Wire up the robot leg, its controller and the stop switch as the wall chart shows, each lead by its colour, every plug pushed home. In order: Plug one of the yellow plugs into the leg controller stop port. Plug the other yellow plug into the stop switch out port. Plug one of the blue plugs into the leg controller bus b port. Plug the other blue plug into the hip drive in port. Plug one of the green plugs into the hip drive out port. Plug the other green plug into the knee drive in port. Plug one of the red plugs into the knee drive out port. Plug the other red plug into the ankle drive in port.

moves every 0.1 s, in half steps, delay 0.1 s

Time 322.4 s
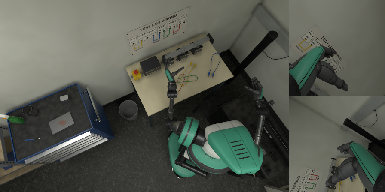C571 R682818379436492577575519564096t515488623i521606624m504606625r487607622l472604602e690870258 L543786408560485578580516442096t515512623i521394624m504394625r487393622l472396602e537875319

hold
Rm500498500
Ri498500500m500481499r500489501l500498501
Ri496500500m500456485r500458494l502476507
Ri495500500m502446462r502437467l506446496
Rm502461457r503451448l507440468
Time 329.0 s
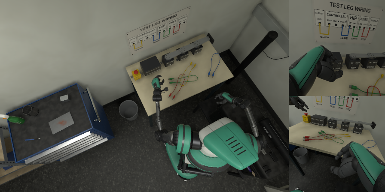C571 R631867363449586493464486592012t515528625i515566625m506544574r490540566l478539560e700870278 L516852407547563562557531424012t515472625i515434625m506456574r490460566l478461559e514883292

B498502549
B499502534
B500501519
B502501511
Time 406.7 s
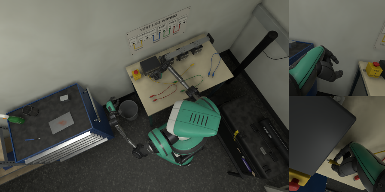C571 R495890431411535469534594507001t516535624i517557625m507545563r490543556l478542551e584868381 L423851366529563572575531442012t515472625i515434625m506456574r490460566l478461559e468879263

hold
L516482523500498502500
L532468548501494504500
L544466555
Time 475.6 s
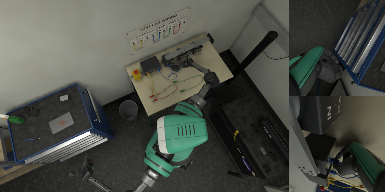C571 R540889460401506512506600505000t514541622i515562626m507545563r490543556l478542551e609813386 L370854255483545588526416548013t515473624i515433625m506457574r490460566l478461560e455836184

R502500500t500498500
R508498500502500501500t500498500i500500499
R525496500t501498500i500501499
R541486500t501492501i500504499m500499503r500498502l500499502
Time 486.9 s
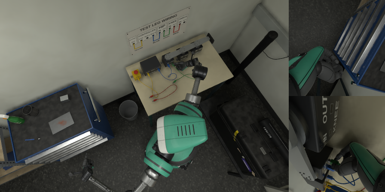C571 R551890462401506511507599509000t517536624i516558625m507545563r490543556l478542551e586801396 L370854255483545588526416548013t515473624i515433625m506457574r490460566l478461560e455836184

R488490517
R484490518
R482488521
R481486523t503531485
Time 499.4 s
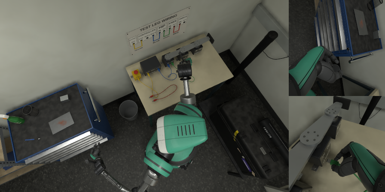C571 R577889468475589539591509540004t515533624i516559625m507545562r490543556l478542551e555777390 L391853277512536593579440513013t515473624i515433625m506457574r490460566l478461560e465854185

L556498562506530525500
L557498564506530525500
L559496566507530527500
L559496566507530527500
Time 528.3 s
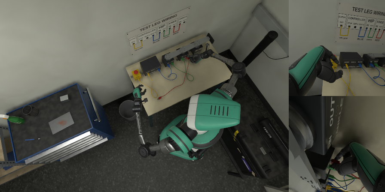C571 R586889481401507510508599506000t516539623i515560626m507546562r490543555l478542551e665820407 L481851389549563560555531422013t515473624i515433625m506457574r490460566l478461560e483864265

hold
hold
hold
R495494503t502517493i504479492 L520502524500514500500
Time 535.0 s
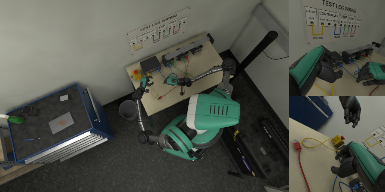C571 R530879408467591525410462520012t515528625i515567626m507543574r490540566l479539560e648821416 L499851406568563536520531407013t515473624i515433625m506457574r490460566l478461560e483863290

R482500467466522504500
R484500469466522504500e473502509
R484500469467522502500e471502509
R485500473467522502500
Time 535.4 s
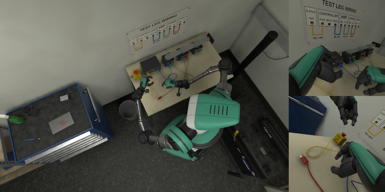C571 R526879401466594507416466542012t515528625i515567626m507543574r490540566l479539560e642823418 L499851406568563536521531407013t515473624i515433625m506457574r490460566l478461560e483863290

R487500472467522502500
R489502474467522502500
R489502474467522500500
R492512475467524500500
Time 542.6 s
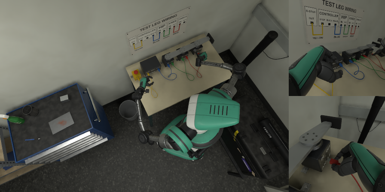C571 R614888485483582554591492541003t516535624i515561625m507545563r490543556l478542551e667822405 L499851406568563536520531407013t515473624i515433625m506457574r490460566l478461560e483863290

R490506500503498497500
R492504500503498497500
R496502499
R498500499500498500500
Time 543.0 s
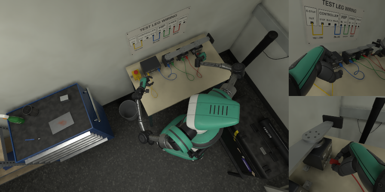C571 R612889485483581556590489543003t516535624i515561625m507545563r490543556l478542551e665823406 L499851406568563536521531407013t515473624i515433625m506457574r490460566l478461560e483863290

hold
hold
R499500504498500500500
R496498507497502503500
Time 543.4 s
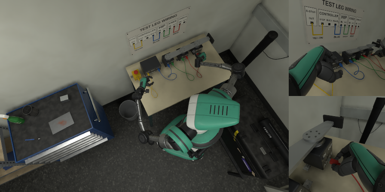C571 R612889485483582555589490543003t516535624i515561625m507545563r490543556l478542551e665823406 L499851406568563536520531407013t515473624i515433625m506457574r490460566l478461560e483863290

R496498507
R498498507
R498500507
R498500507
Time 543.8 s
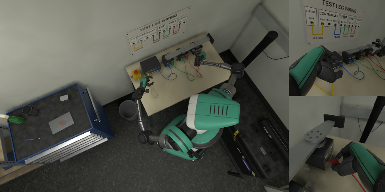C571 R611889487482582554590491543003t516535624i515561625m507545563r490543556l478542551e664823407 L499851406568563536520531407013t515473624i515433625m506457574r490460566l478461560e483863290

R497500505
R499498504
Rt501511497i502489497
Rt501513496i502486496
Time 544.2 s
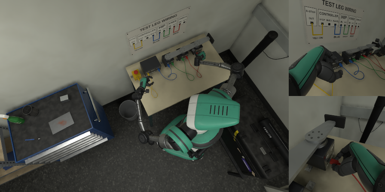C571 R611889487482582554590491543003t516535624i515561625m507545563r490543556l478542551e664823407 L500851406568563536520531407013t515473624i515433625m506457574r490460566l478461560e483863290

Rt502515495i503484495
R499500502t503519493i504479492
R495500505t504530486i506469485
R490502509t505531484i506467483
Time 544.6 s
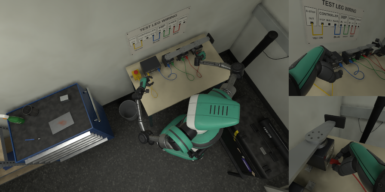C571 R611889487482582554590491543002t515536624i516561626m507545563r490543556l478542551e664823407 L500851406568563536520531407013t515473624i515433625m506457574r490460566l478461560e483863290

R486502512t505532485i506466483
R485502514500498500500t505531485
R485502514
R481502517
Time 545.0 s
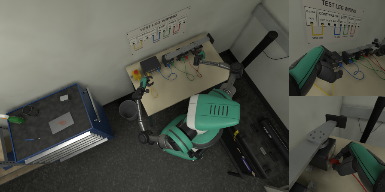C571 R610889488483582554590491542001t514537623i515561626m507545563r490543556l478542551e662824408 L500851405568563536520531407013t515473624i515433625m506457574r490460566l478461560e483863290

R480502517
R478504520
hold
hold
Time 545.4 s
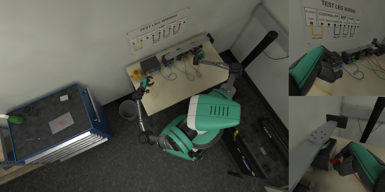C571 R609889489483583554590491542000t512539623i515563626m507545563r490543556l478542551e661824409 L500851405568563536520531407013t515473624i515433625m506457574r490460566l478461560e483863290

hold
R480504517
R478504518
R478502518
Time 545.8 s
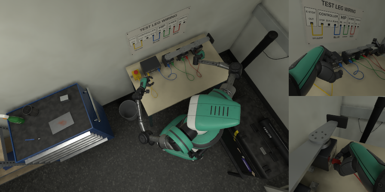C571 R609889490484583554590491542000t511539622i515563626m507545563r490543556l478542551e660824409 L500850405568563536520531407013t515473624i515433625m506457574r490460566l478461560e483863290

hold
R480504517
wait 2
R478504518
R474504521
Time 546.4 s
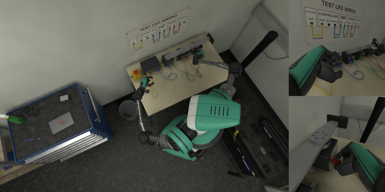C571 R609889490484583554591491541000t510540622i515564626m507545563r490543556l478542551e660824410 L500850405568563536520531407013t515473624i515433625m506457574r490460566l478461560e483863290

hold
Rt510527487i508463482
hold
hold
R476506518
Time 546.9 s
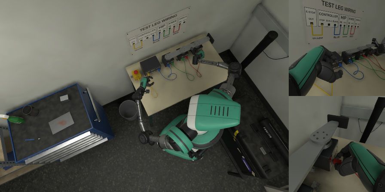C571 R608889490484583554591491541000t508541621i515565626m507545563r490543556l478542551e659825410 L500850405568563536520531407013t515473624i515433625m506457574r490460566l478461560e483863290

R474506521
hold
hold
hold
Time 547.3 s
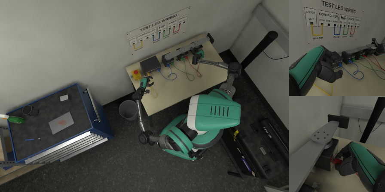C571 R608889491484583554591491541000t507541621i515565626m507545563r490543556l478542551e659825410 L500850405568563536520531407013t515473624i515433625m506457574r490460566l478461560e483863290

R482506502t506514495i504479493
R487506491t501500500i500499500
R489506490t499498500i500499500
Rt499497500i500499499
Rt499496500i500498499
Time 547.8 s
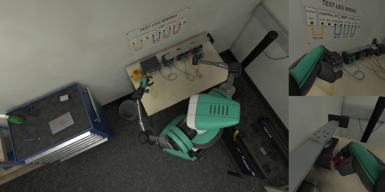C571 R607889490483582554590491542001t508542621i514571627m507545563r490543556l478542551e660824410 L499851406568564536521531407013t515473624i515433625m506457574r490460566l478461560e483863290

Rt500496500
Rt503492502i501496499m500499504r500499504l500499503
Rt505492502i501494498m500498507
Rt505493502i501492498m500498507r500497504l501498506
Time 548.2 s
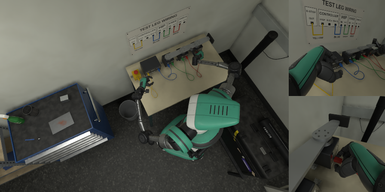C571 R607889490482582554590491543007t508536621i514573627m507544564r490542557l478541552e660825410 L499851406568563536521531407013t515473624i515433625m506457574r490460566l478461560e483863290

Rt504496502i501491498m499500506r500499505
Ri502491498r500499505l500500503
Rt502499501i502490499m500500502r500500504l500500502
R499500494i501496499m500501502r500500503l500500502
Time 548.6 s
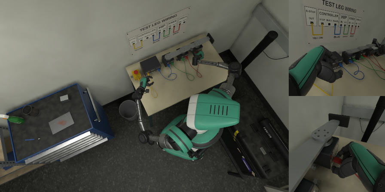C571 R607890489482582554590491543012t514529624i515570625m506543572r490540563l479540558e660825410 L500851406568563536520531407013t515473624i515433625m506457574r490460566l478461560e483863290

R514500474t501505499i500494499r500500501
R526502456t501510497i501490497m500501498r500501498l500500498
R524502463t502515496i502484496m500500497r500500497l501500497
R511500485t501511496m500500497r500500497
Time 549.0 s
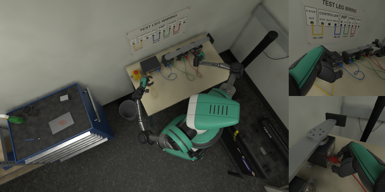C571 R610890485482582554590491543006t515533623i516566625m506544573r490540565l478540559e664824407 L499851406568563536521531407013t515473624i515433625m506457574r490460566l478461560e483863290

Rt501507498i501492498m500500497r500500497l501501498
Rt500502500i500498500m500500497r500500497l500500498
Rm500500497r500500497l500500498
Rt500504499i500496499m500500497r500500497l500500498
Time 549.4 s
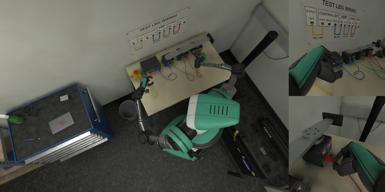C571 R611890483482582554590491543000t516540622i517558623m506544568r490541561l479540555e665823406 L499851406568563536521531407013t515473624i515433625m506457574r490460566l478461560e483863290

R500500502t500505499i500495499m500500497l500501498
Ri500494499m500500497r500501497l500501498
Rt501506498i501494498l500501498
Rt501508497i501491497m500501498
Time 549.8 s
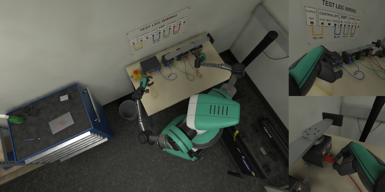C571 R611890483482582554590491543000t515540622i516558624m507544565r490541558l479541553e665823406 L500851406568563536520531407013t515473624i515433625m506457574r490460566l478461560e483863290

Rt501510497i502490497r499501499l500501499
R499498504
R498494511r500502499
R496494517t501511496i501489496
R491496521
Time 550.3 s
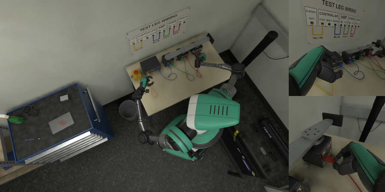C571 R611890484482582554590491543000t515541623i516558624m507545563r490542556l478542551e665823406 L500851405568563536520531407013t515473624i515433625m506457574r490460566l478461560e483863290

R485498522i502489496
R481498523
R484500520
R486500518
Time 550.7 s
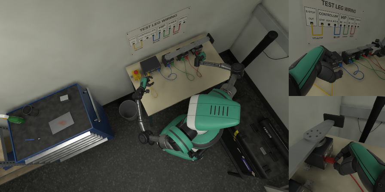C571 R611889486483583554590491542000t512541622i516558624m507545563r490543556l478542551e664824407 L500851405568563536520531407013t515473624i515433625m506457574r490460566l478461560e483863290

hold
hold
R493498506
R501496498t504504499i501493498m500500502r499499502l500499501
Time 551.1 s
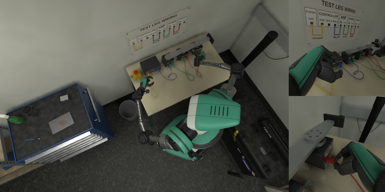C571 R611889486483583554590491542000t512542622i516559624m507545563r490543556l478542551e663824408 L500851405568563536520531407013t515473624i515433625m506457574r490460566l478461560e483863290

R501498498t503494501i500501500m500500504r500499503l501499502 L497502505
R500496498t502487502i499507501m500498508r500498508l501498507
R499480494t502486502i499508501m500499509r500499505l500498505
R501462487i499507501
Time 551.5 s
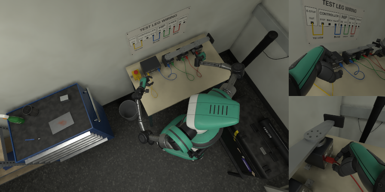C571 R611888485482582554590491543005t515533624i515563625m507543569r490541562l479540556e665823407 L499851406568563536521531407013t515473624i515433625m506457574r490460566l478461560e483863290

R503444479t500497500i500503500m500500502r500500502l500500502
R505432470i500499500m499500502
R505428453i500499500r500500502l501500502
R505432437i500499500r500500502
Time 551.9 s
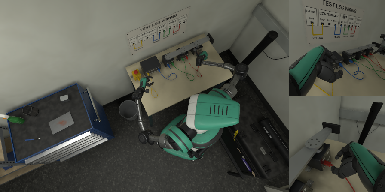C571 R612876480482582554590491543012t515528624i515567625m506543574r490541564l478539558e669820404 L499851406568563536521531407013t515473624i515433625m506457574r490460566l478461560e483863290

R504440425r500499501
R504446423r500499501
R506452422
R507458428
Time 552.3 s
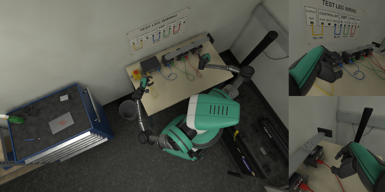C571 R613864465482582554590491543012t515528624i515567625m506543574r490540566l479539559e676817397 L499851406568563536520531407013t515473624i515433625m506457574r490460566l478461560e483863290

R507474453
R503490481
hold
hold
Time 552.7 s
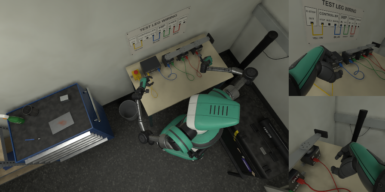C571 R614860457482582554590491543012t515528624i515567625m506543574r490540566l479539559e680815393 L499851406568563536520531407013t515473624i515433625m506457574r490460566l478461560e483863290

hold
hold
hold
hold
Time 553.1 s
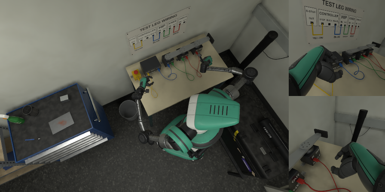C571 R614860457482582554590491543012t515528624i515567625m506543574r490540566l479539559e680815393 L499851406568563536520531407013t515473624i515433625m506457574r490460566l478461560e483863290

hold
hold
hold
hold
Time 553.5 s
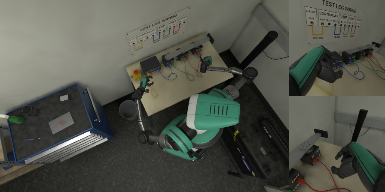C571 R614860457482582554590491543012t515528624i515567625m506543574r490540566l479539559e680815393 L499851406568563536520531407013t515473624i515433625m506457574r490460566l478461560e483863290

done
